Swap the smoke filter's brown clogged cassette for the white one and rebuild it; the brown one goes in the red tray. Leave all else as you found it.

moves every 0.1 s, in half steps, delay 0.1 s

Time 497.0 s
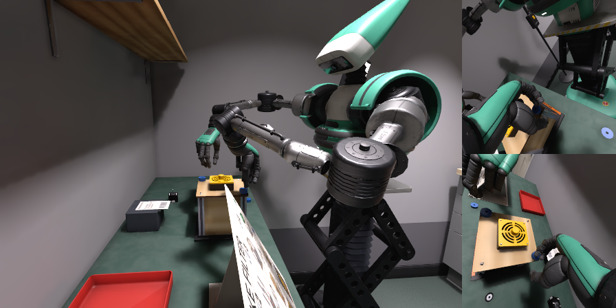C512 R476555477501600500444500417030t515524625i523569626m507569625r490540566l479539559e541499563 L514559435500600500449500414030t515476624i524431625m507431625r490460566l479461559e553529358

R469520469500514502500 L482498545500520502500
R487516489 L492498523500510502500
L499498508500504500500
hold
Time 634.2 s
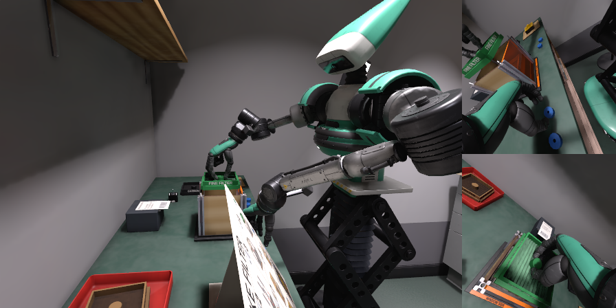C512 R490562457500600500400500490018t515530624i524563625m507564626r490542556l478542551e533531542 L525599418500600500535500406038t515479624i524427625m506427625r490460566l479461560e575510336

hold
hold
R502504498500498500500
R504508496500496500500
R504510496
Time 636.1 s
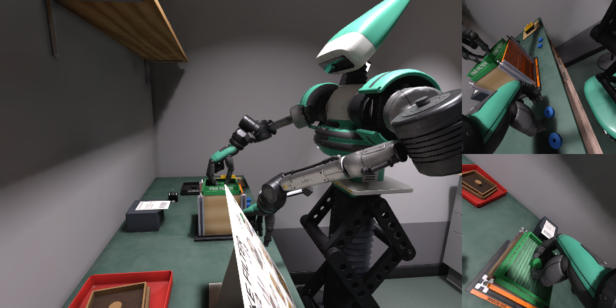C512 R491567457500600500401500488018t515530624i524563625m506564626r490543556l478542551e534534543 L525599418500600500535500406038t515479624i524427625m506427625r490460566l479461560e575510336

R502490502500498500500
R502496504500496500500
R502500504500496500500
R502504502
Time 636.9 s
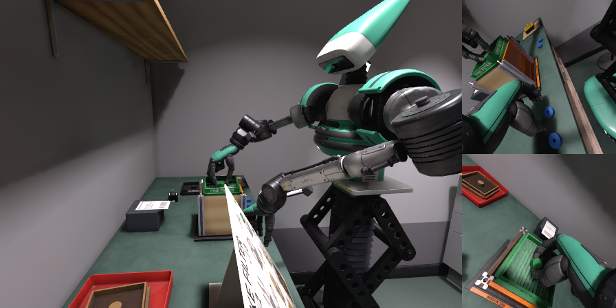C512 R491567457500600500401500486018t515530624i524563625m506564625r490543556l478542551e534534544 L525599418500600500535500406038t515479624i524427625m506427625r490460566l479461560e575510336

hold
hold
hold
R500518500
R502538500
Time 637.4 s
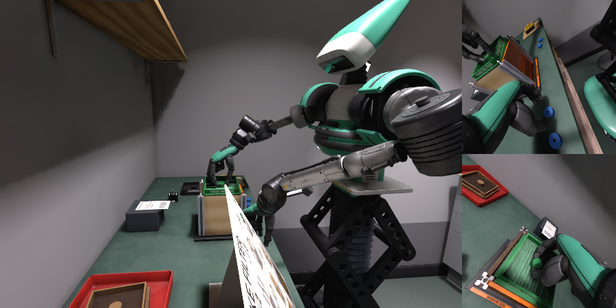C512 R491568457500600500401500486018t515530624i524563625m506564625r490543556l478542551e535534544 L525599418500600500535500406038t515479624i524427625m506427625r490460566l479461560e575510336

R502554500e508514503
R502556500
R502546500t499515495i499495498m500493497
R504552502t501518495i499496498m500495500
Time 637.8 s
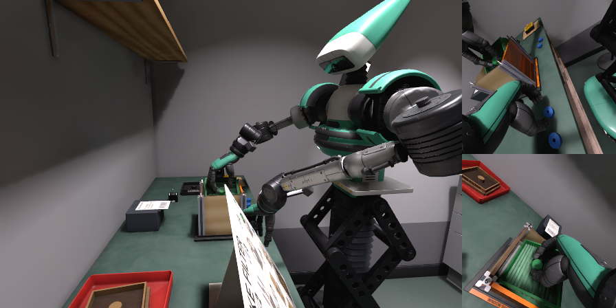C512 R491575457498600500401498486018t515528624i523561625m506562622r490543556l478542551e536536544 L525598418500600500535500406038t515479624i524427625m506427625r490460566l479461560e575510336

R502552504
hold
R501550506
hold
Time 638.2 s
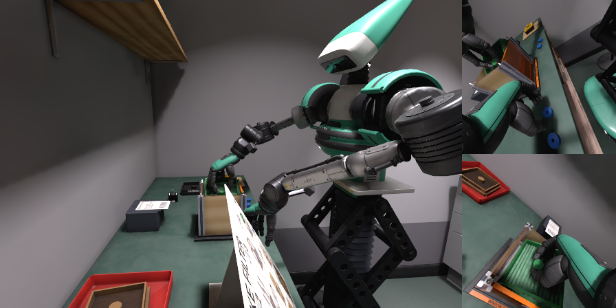C512 R491575456498600500401498486017t516529624i523560624m505562621r490543556l478542551e536536544 L526598418500600500535500406038t515479624i524427625m506427625r490460566l479461560e575510336

R501548506
R502536504
R502522502
R500510500
R500498498
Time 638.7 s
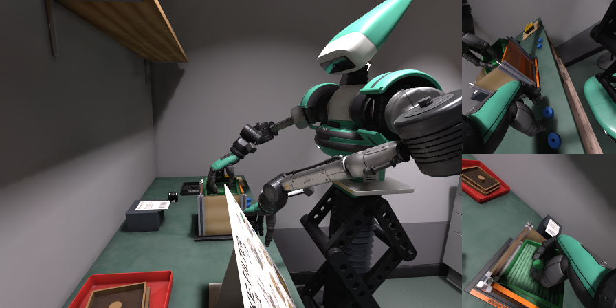C512 R491575456499600500401499486017t515529624i523560624m505562622r490543556l478542551e535536543 L525599418500600500535500406038t515479624i524427625m506427625r490460566l479461560e575511336

R500494496
R501494494
R501496492
R501498492t500515496m500492498
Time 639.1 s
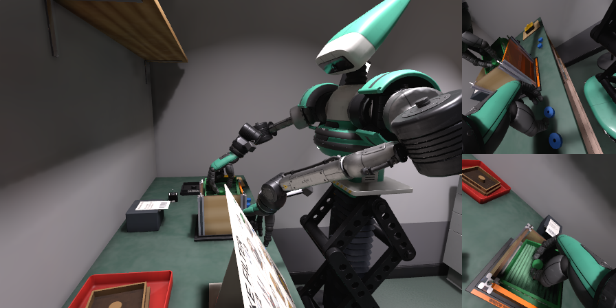C512 R491574455500600500401500486018t516530624i523562624m506564625r490543556l478542551e535536542 L525599418500600500535500406038t515479624i524427625m506427625r490460566l479461560e575510336

hold
Ri499494499m500490497
hold
hold
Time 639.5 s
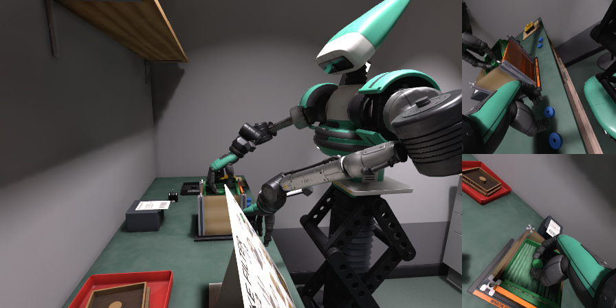C512 R491574455500600500401500486018t516530624i523562625m505564625r490543556l478542551e535536542 L525599418500600500535500406038t515479624i524427625m506427625r490460566l479461560e575510336

hold
R500502500
R500504500
R500506500
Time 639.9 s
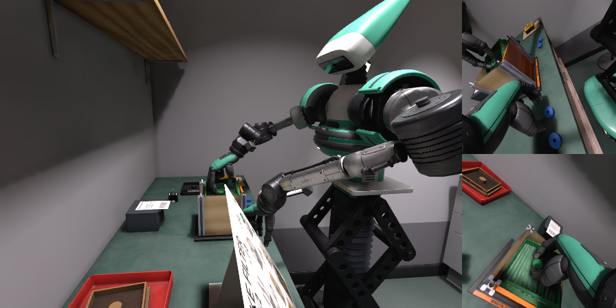C512 R491574455500600500401500486017t516530625i523562625m505563625r490543556l478542551e535537542 L525599418500600500535500406038t515479624i524427625m506427625r490460566l479461560e575510336

R500506502m500490495
R502506502
R502506502
hold
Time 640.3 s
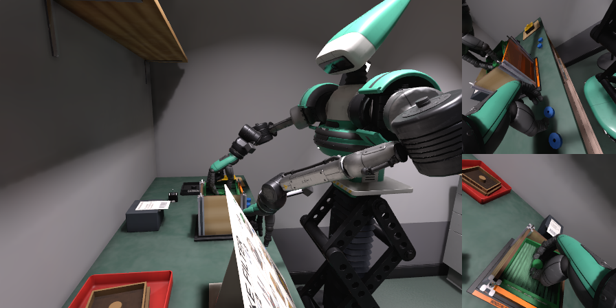C512 R491576455500600500401500486017t516530625i523561625m505563624r490543556l478542551e535537542 L525599418500600500535500406038t515479624i524427625m506427625r490460566l479461560e575510336

R500502500
R500502500
hold
hold
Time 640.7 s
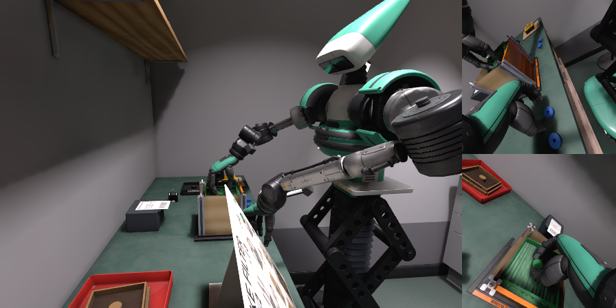C512 R491576455500600500401500486017t516529625i523561625m505563624r490543556l478542551e535537542 L525599418500600500535500406038t515479624i524427625m506427625r490460566l479461560e575510336

hold
R500504502
R500508504t498514496i500496499
R501512506
R501514506
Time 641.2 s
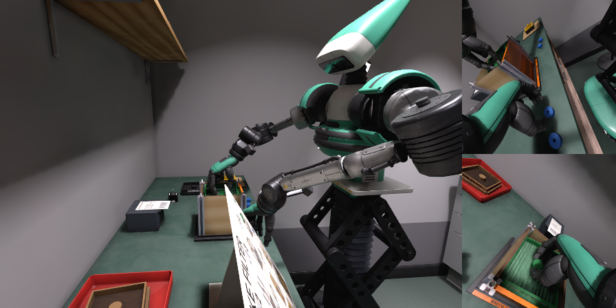C512 R491578456500600500401500486017t516529625i524561625m506563624r490543556l478542551e536538543 L525599418500600500535500406038t515479624i524427625m506427625r490460566l479461560e575510336

R502514504t498512496i499498499m500491496
R500512504t498509497i499500499m500493497
R500510504t498510497
R500510502
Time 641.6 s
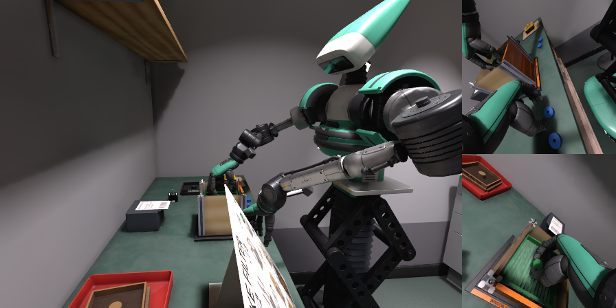C512 R491580456500600500401500486018t516529624i523561624m506563624r490543556l478542551e537539543 L525599418500600500535500406038t515479624i524427625m506427625r490460566l479461560e575510336

R500508502i500499500
hold
R500502500500498500500
hold
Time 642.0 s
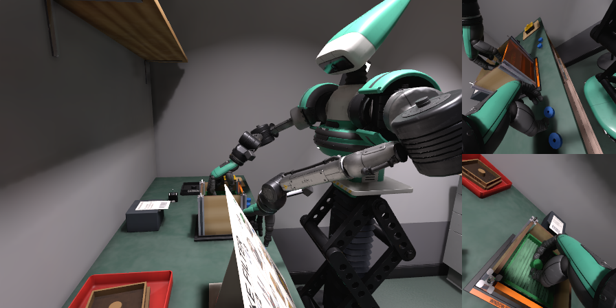C512 R491582457500600500401500486018t516529624i523561624m506563624r490543556l478542551e537539544 L525599418500600500535500406038t515479624i524427625m506427625r490460566l479461560e575510336

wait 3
Rt499505499m500496499
Rt501500500i500499500m500499500
Rt500499500i500501500m500501500
Rt500498500i500502500m500502500
Rt499498500i500503500m500502500
Rt500497500i500504500m500503500
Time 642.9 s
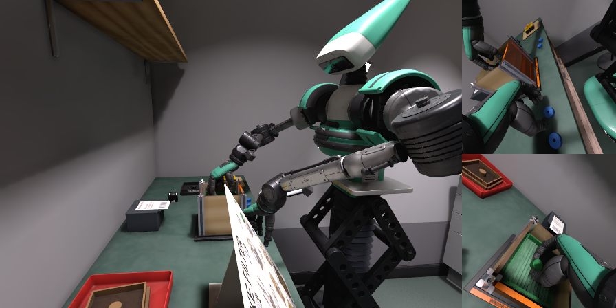C512 R491582457500600500401500485022t516527625i523563624m506565625r490543556l478542551e537539544 L525599418500600500535500406038t515479624i524427625m506427625r490460566l479461560e575510336

Rt499495500i500507501m500506500r500499504l501498502
Ri500507501l501498503
Rm501504500r500497504l501498506
Rr500499505
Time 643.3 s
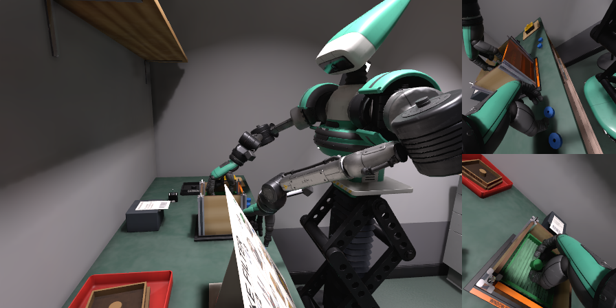C512 R491582457500600500401500485033t515522625i523570625m506571625r490542559l478540553e537539544 L525599418500600500535500406038t515479624i524427625m506427625r490460566l479461560e575510336

Ri500501500r500499505
Rr500500504l500500502
R500490500l500500502e496490502
R500476500i500501500
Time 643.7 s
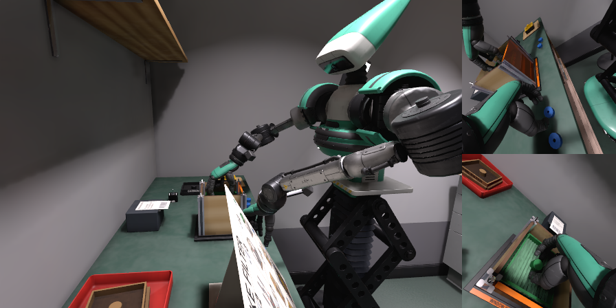C512 R491582457500600500401500485035t515522625i523571625m507572625r490540565l478539558e537538544 L525599418500600500535500406038t515479624i524427625m506427625r490460566l479461560e575510336

R500456502r500500501
R500438500
R500432500
R500438500
